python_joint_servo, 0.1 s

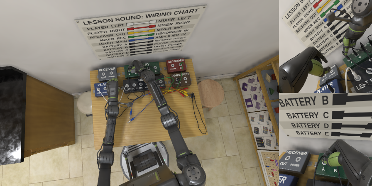R joints 51 8 -11 47 27 -47 37, 745 -173 919, 27 57 -78, 91 -42 0, 0, tips 14 40 125, 16 53 126, 7 44 68, -10 41 60, -21 40 54. L joints 36 -7 -29 76 -8 -38 20, 667 -55 977, 58 -20 -79, -75 26 -61, 7, tips 15 -31 125, 15 -62 126, 6 -44 75, -10 -40 66, -21 -39 60. Torso joints 467. Base. Camera 339 -86 1965, 20 -8 -98, -38 -92 0
right.servo_j([0.899, 0.139, -0.197, 0.820, 0.467, -0.818, 0.641])
right.gripper.move(0.000)
right.move_thumb(0.014, 0.040, 0.125)
right.move_index(0.016, 0.053, 0.126)
right.move_middle(0.007, 0.044, 0.068)
right.move_ring(-0.010, 0.041, 0.060)
right.move_little(-0.021, 0.040, 0.054)
left.servo_j([0.634, -0.114, -0.515, 1.334, -0.138, -0.668, 0.353])
left.gripper.move(0.007)
left.move_thumb(0.015, -0.031, 0.125)
left.move_index(0.015, -0.062, 0.126)
left.move_middle(0.006, -0.044, 0.075)
left.move_ring(-0.010, -0.040, 0.066)
left.move_little(-0.021, -0.039, 0.060)
torso.move(0.467)
base.move(0.000, 0.000, 0.000)

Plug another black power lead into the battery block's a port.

right.servo_j([0.899, 0.136, -0.198, 0.793, 0.470, -0.804, 0.630])
right.move_thumb(0.016, 0.050, 0.122)
right.move_index(0.018, 0.043, 0.123)
right.move_middle(0.007, 0.044, 0.067)
right.move_little(-0.022, 0.041, 0.054)
left.servo_j([0.637, -0.115, -0.515, 1.329, -0.137, -0.666, 0.353])
left.move_middle(0.006, -0.044, 0.074)
left.move_ring(-0.010, -0.041, 0.066)
